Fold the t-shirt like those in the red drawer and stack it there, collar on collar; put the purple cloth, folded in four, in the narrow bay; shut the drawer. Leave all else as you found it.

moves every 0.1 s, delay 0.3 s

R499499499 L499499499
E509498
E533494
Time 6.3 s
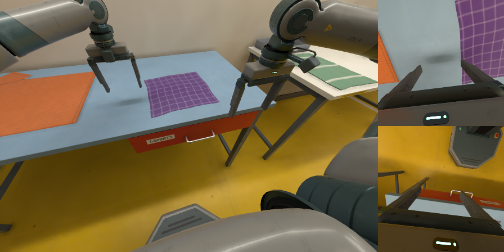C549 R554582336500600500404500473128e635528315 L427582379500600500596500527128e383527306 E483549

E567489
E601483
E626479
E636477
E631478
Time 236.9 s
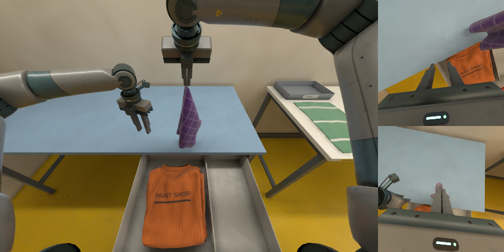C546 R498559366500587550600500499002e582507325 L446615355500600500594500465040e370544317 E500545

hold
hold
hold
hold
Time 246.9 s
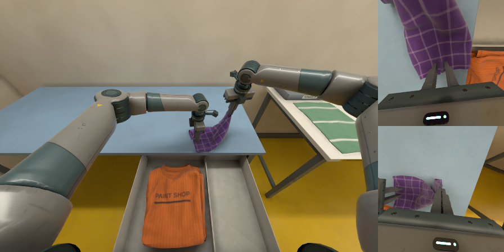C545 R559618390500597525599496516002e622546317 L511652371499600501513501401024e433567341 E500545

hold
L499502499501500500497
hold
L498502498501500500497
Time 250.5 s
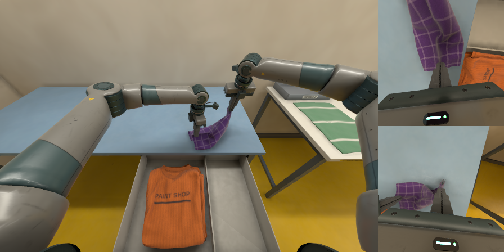C546 R558611391500597523600499504002e621544317 L510639369500600501524501403002e431561341 E500545

R486486512499509502500 L486462488499482500500
R483487513499509502500 L485463487500481500500
R480488515499509501500 L484465486500480500500
R477490516499508501500 L485467485500480500500
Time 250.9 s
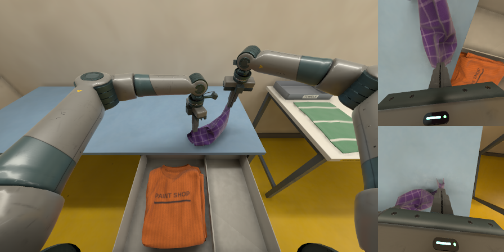C546 R556606394500598522600502492002e618541319 L507627367500600500539500408002e427553341 E500545

R475492517499507501500 L486471485499480500500
R474494516499505501500 L487475484499480500500e486482496
R472495517499503501500 L488477484499480500500e487483496
R470496517499501500500 L489480483500480500500e488485496
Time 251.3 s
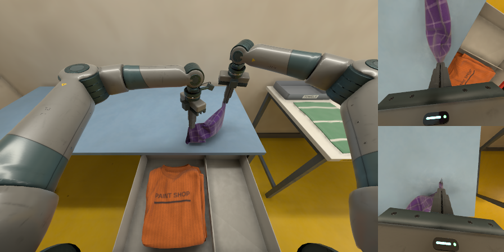C546 R551603399500598520598503483002e611540323 L503617363500600501557501418002e422546340 E500545

R467497518499499500500 L489482483500480500500
R464497518 L490483483500481500500
R463497517499498500500 L491485483500481500500
R463497515 L493487484499481500500
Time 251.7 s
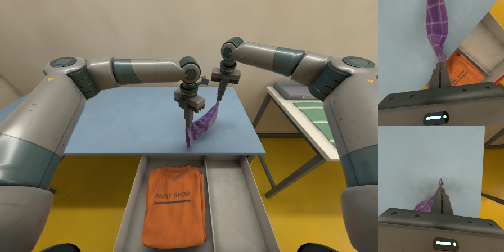C546 R542603405500598518598504480002e601539328 L499610358500600500573500432002e417542339 E500545

R463498513499498499500 L495489484499481500500
R462498512499498499500 L497491485499481500500
R461499511499496499500 L498493486500481500500
R461499510499494499500 L499494487500481500500
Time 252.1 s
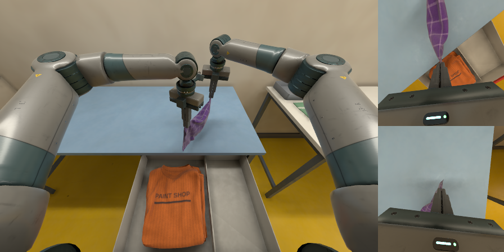C546 R532602410500599516598503481002e589539333 L497606354500600500586500448002e414538337 E500545

R460499509499493499500 L500495488500482500500
R460499508499493499500 L501495489500482500500
R460499506500493499500 L501495490500482500500
R461500505500493499500 L502496490500483500500
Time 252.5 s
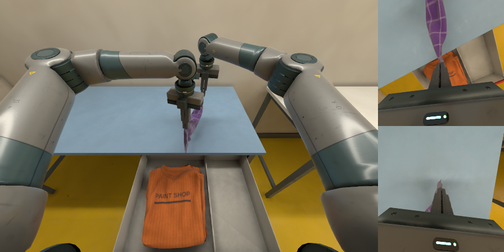C546 R520602414500599514599502486002e574540337 L496604350500600500594500467002e413536337 E500545

R463500504500493499500 L502497491500484500500
R466500502499494499500 L503498492500485500500
R472500501499495499500 L503498494500488500500
R479500500 L503499496500491500500
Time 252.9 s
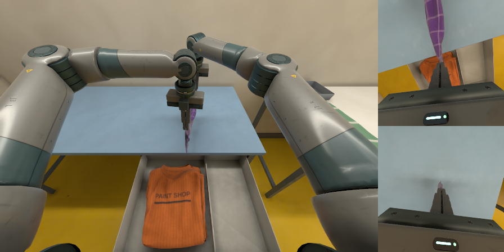C546 R508602417500599513600501493002e559540338 L497603347500600500599500485002e413534336 E500545

R488499499 L502499497500494500500
R495499498501499500500
R499499498
hold
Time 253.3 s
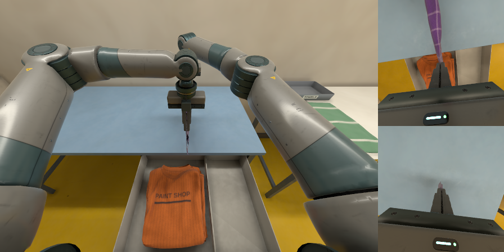C546 R499602418501599512600500499002e545541338 L498603345500600500600500498002e414533336 E500545

hold
hold
hold
hold
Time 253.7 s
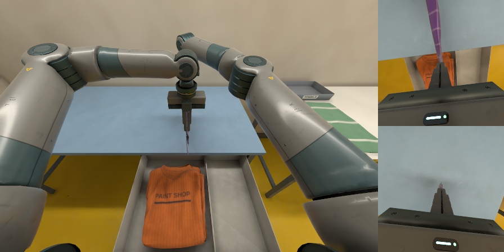C546 R498602418501599513600500499002e543541337 L498603345500600500600500500002e413533336 E500545

R502499497 L502499499
hold
R503499497
R502499497
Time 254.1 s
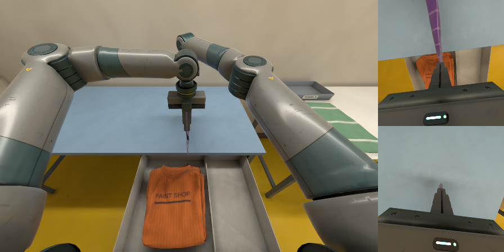C546 R498602418501599513600500499002e543541337 L498603345500600500600500500002e414533336 E500545

L501499498
hold
hold
hold
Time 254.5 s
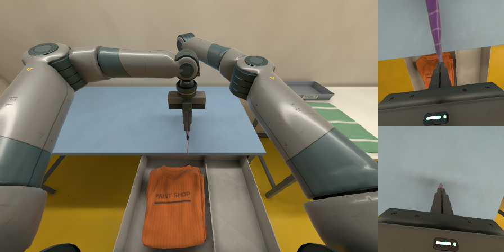C546 R499602418501599513600500499002e544541337 L498602345500600500600500500002e414533336 E500545

hold
hold
hold
R501505498500500501500 L501506499e502502501
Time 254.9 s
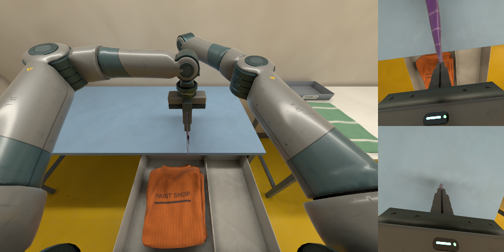C546 R499602418501599513600500499002e544541337 L498602345500600500600500500002e414533336 E500545

R502512498 L501513498500500501500
R503522498500500502500 L503522498500500502500
R505529498500500502500 L505529498
R508533498500500504500 L508533498500500504500
R512534498500500505500 L511534498500500505500
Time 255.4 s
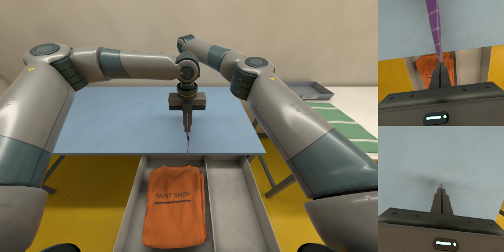C546 R499605418500599512600500499002e545542338 L498605345500600500600500500002e414534337 E500545

R517530498500500507500 L517531498500500506500
R523527498500500508500 L522527498500500507500
R527523498500500509500 L526523499501500507500
R529522498500500509500 L528521499501500508500
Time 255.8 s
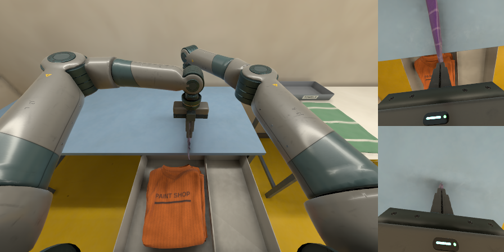C546 R501615418496599512600504499002e551548339 L501615345495600500600505499002e419538338 E500545

R530521498500500508500 L529521499501500508500
R529521499500500508500 L529521499500500507500
R528521499500500508500 L528522499500500507500
R528522499500500508500 L527523499500500507500e547513499
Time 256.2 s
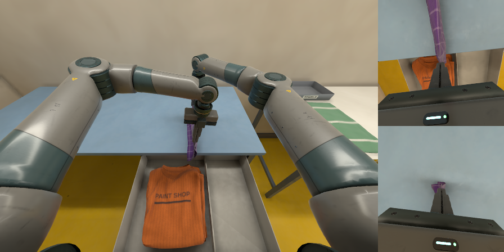C546 R509623418488598513599513499002e564553339 L508623345487599500599513499002e431542340 E500545

R527522499500500508500 L527523499501500507500
R527522499500500507500 L528522500501500507500
R527522499500500507500 L528522499501500506500
R527522498500500507500 L527522499500500506500
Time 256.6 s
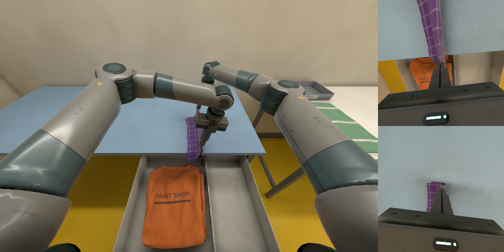C546 R517630418480597513598521499002e576559337 L517630344480598499598520499002e445546341 E500545

R527522498500500508500 L527522499500500507500
R528522499500500508500 L527521500501500507500
R528521499500500508500 L527521499501500507500
R528521499500500508500 L527521499501500507500
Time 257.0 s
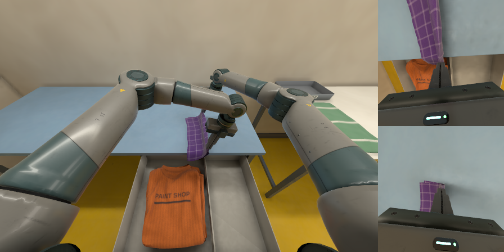C546 R526637418472595513596528499002e585565335 L525637344472596499596528500002e460551339 E500545

R526519499500500507500 L526519499501500506500
R524517499500500507500 L524518499501500506500
R520514499500500505500 L519513499501501505500
R515510499500500504500 L514510499500501504500
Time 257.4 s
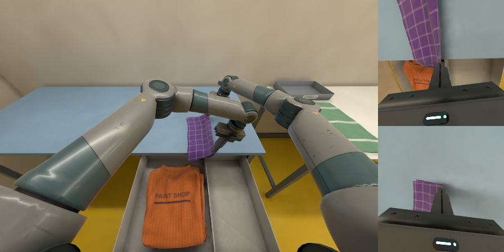C546 R534644418464592512593536499002e592571332 L534644344465594499594535500002e474557335 E500545

L508505499
L504502499500500501500
L501500499
hold
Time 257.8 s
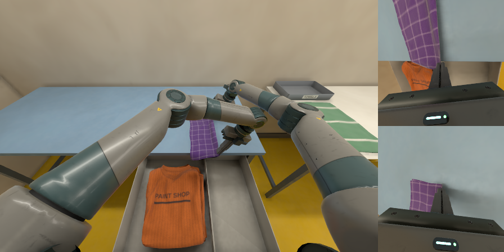C546 R540649418459590512591542499002e596576329 L540648344460591500591540499002e485562329 E500545

hold
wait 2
R498498499 L498499499
hold
R497498499
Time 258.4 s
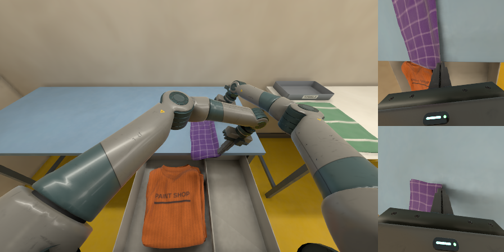C546 R541649418458590512591542499002e596576329 L541649344459591500591541499002e488563328 E500545

hold
hold
hold
R501498499 L499499500
R504498500
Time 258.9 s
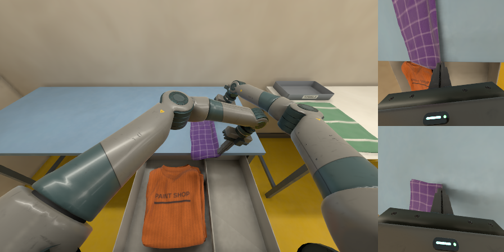C546 R541649418458590512591542499002e596576329 L540649344459591500591541499002e488563328 E500545

R507498501 L499499502
R509499503 L499499503
R509499503 L499499503
R509499503 L498499503
R507498502 L498499502
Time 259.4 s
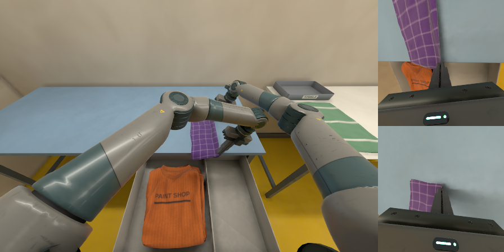C546 R542649418458590512591542499002e596576329 L540649345459591500591541499002e488563328 E500545

R506498501
L499499500
hold
hold
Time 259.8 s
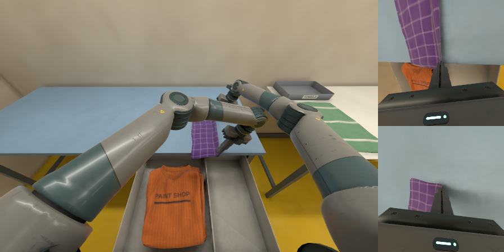C546 R545649420458590512591542499002e596576329 L540649346459591500591541499002e488563328 E500545

hold
R499499499500500500524 L499499499500500500524
hold
hold
R499498498
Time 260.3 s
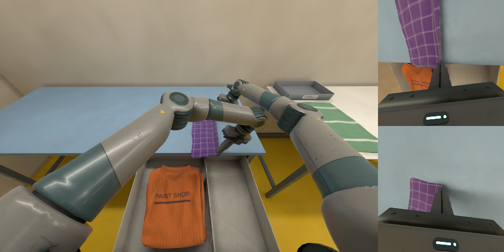C546 R546649420458590512591542499002e595576329 L540649346459591500591541500002e488563328 E500545

hold
hold
hold
hold
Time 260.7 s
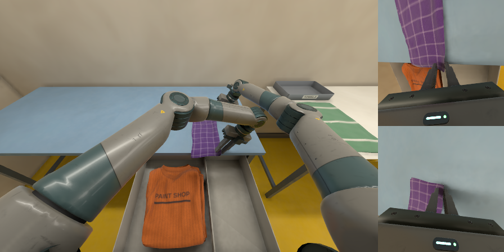C546 R546649420458590512591542499026e595576330 L540649346459591500591541499026e488563328 E500545

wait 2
R503495498 L502495499500500498500
R508489499 L507489499500500496500
R515479498501502499500 L509480500501502493500
R520468498501505498500 L508470501502506491500
R521460495502510496500 L501463503504511490500
R520455492502514495500 L491458505505516492500
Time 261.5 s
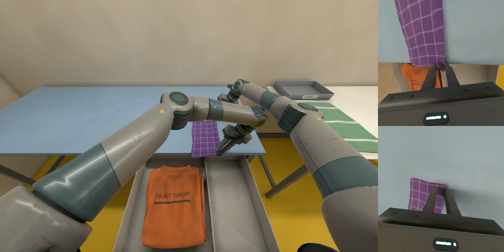C546 R547648420458590512591542499026e596576329 L541648346460592500592540499026e488563328 E500545

R516457488503517494500 L483461506507519494500e464463514
R512465485502519494500 L477467507507521496500e465466512
R507475484502520496500e529479485 L476476509508522499500e468473510
R503483483502520499500 L475483510508522502500e472480507
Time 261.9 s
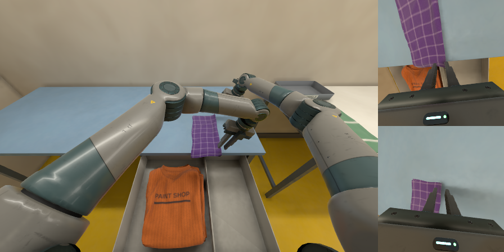C546 R553638419462591517592539492026e605570326 L542639347470595506595531492026e480555332 E500545

R499489483503520502500 L474488511510521504500e478482505
R496492482503521503500 L473491512510521505500
R494493482503521504500 L473492513511521505500
R492493481503521504500 L474493513510521506500
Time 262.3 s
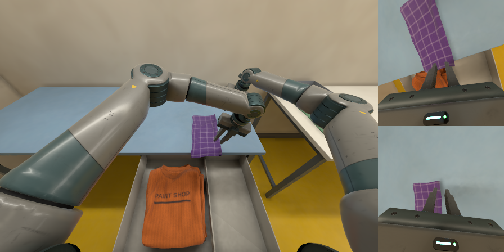C546 R556628415472592526590535474026e615562322 L536630351475595520592530473026e470545336 E500545

R492494481503520504500 L474493514511521506500
R491495481504520504500 L475494514511520506500
R491496481504520504500 L476494515511520506500
R491496480504520504500 L477494516510521505500
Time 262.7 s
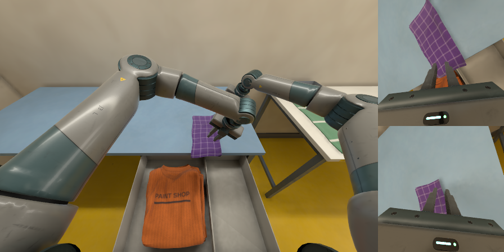C546 R555627410476590535581539456026e621560317 L528628355477590536582538457026e463540337 E500545

R491496481503521504500 L479495516510521506500
R491497481503521504500 L481496516511521506500e481487500
R490497483504520505500 L483496516512519507500
R490498483505518506500 L484497517513517509500
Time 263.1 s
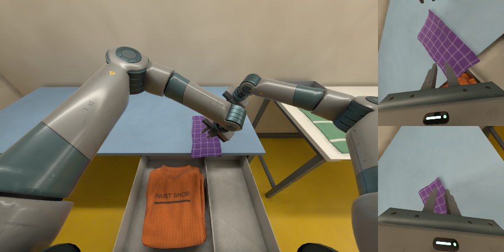C546 R553626405481588544568544442026e625560314 L521626360482584551568548445026e457535338 E500545

R490499484506516508500e505509495 L486497518514515510500
R489500484507515509500 L487499519515514511500
R489501485507515509500 L487500520516514511500
R488502485507515509500 L488502521516514512500
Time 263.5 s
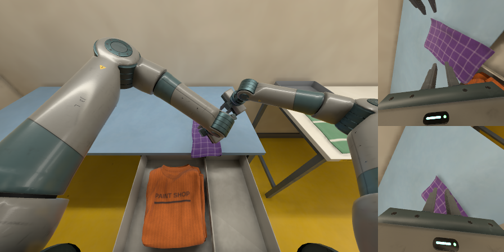C546 R550625399487585551552550431026e627562313 L516625366488576564552560439026e452531338 E500545

R488503486507515509500 L488503522517514512500
R488504486507514509500 L489504522517514512500e502518503
R488505486508514509500 L491505522516514512500e493527506
R487506486508514509500 L492507523516514511500e489533507
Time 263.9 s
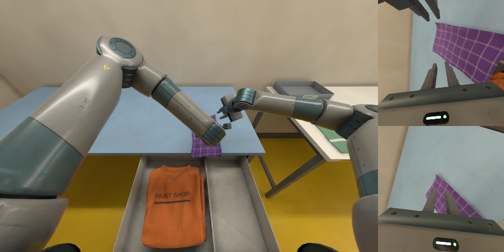C546 R547626395488580559535559428026e628566312 L512626372491563577535575443026e454531338 E500545

R487506487507514509500e491534499 L493507523516513511500e486535508
R488506488507514508500e489541497 L494507522515512510500e485535505
R490506489506512507500e489542496 L496507518513511509500e485532505
R492505491505509505500e489537496 L498505515510509507500e487527504
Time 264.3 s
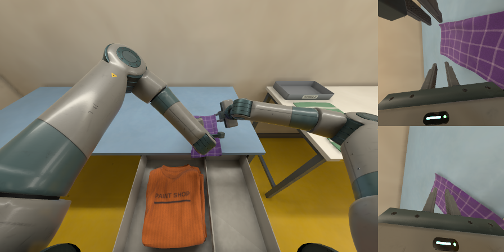C546 R543627391490573567518568429026e627573311 L510627380497548588517587454026e453537339 E500545

R495503494503507504500e493526496 L498503509507506505500e490520501
R497501496502504502500e495516498 L499501505
R498500498
hold
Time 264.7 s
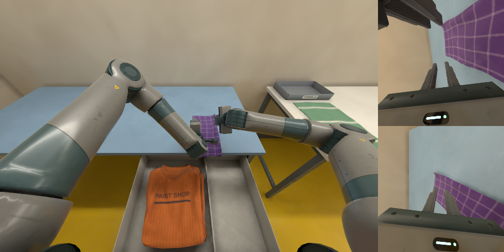C546 R540629388494568573503573432026e624584310 L509630386504534594503594466026e449546340 E500545

hold
hold
hold
hold
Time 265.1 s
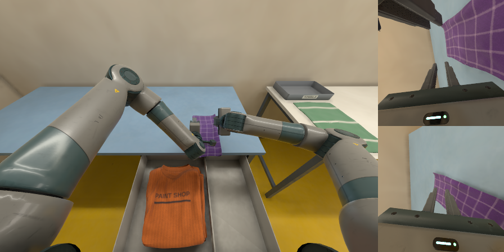C546 R540630387495567574499574433026e623588310 L509630388505531595500595469026e448549341 E500545

R499499500
hold
hold
R499499499
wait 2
B497500500
B488500500
B474500500
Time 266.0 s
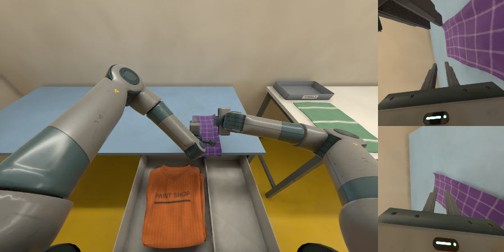C546 R540630387495567574499574433026e623588310 L509630388505531595500595469026e448549341 E500545

B461499500
B450499500
B441499500
B436499500
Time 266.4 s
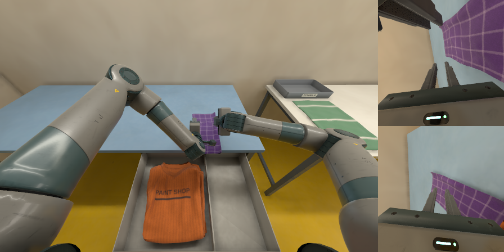C546 R540631386495567574499574433026e623588310 L509631386505532595500595468026e448548341 E500545

L498500500 B435499500
B437499499
B441499499
B449499500
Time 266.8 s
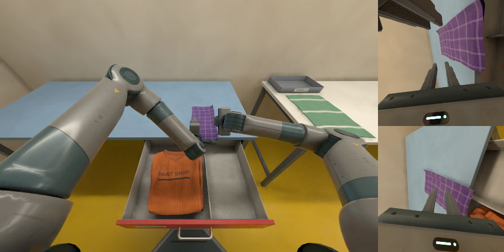C545 R540630387495567574499574433026e623588313 L509630387505531595500595469026e448549344 E500545

B459500500
B472500500
B486500500
hold
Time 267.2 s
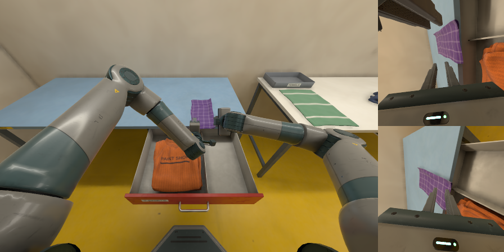C545 R540630388495567574499574433026e623588313 L508630388505531595500595469026e447549344 E500545

hold
hold
hold
hold
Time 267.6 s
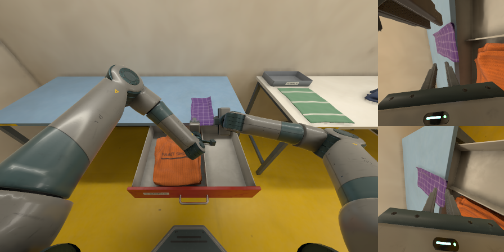C545 R540630388495567574499574433026e623588310 L508630388505531595500595469026e447549341 E500545

hold
hold
R499505502500500500529 L499506502500500500534e493514501
R498510504e496514497 L499513504e487526501
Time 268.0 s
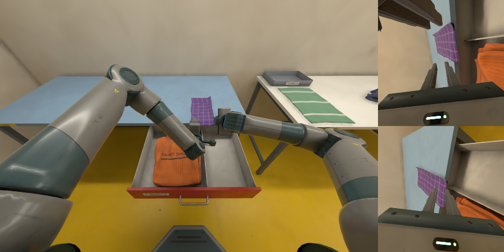C545 R540630387495567574499574433026e623588310 L509630388506531595500595469026e447549341 E500545

R498518508e493524494 L498524506e480543501
R497524511e490533492 L498531510e477554499
R497528514e488535491 L497537511e475562496
R497530514e488530492 L497538512e476562494
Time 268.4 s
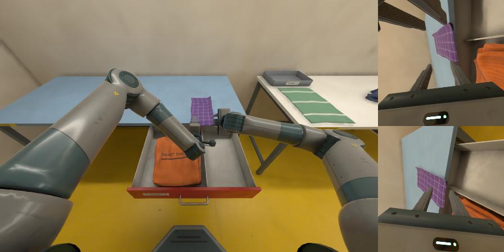C546 R540632388495567574499574433055e622589310 L509632388505531595500595469060e446551341 E500545

R498528514 L498537511e483553492
R498526512 L497534510e487546491
R498521510 L498528508501501500500e491537492
R498516507 L498521506e492529493
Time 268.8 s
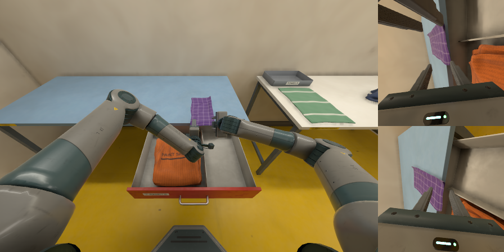C546 R539641393495567574499574433055e619599307 L508644392505532595500595468060e439568340 E500545

L498512503e494519495
L499505501
hold
hold
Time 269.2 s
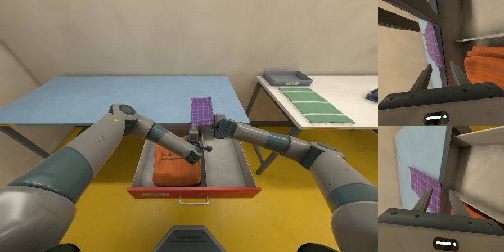C546 R539647396495567574499574433055e617603306 L508652395505531595500595469060e436581338 E500545

hold
R499501501500500500497 L499500501501500500490
R499503504 L499500502502500500500
R499506507 L499501504504500500500
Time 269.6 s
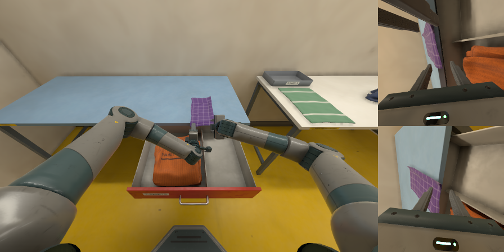C546 R539648396495567574499574433055e617603306 L508653395506531595500595469060e435583338 E500545

R499508510 L500501506506500500500
R499509512 L500502508507500500500
R499509514 L499501510507500500500e502516495
R498508515 L499500511507500500500e499518494
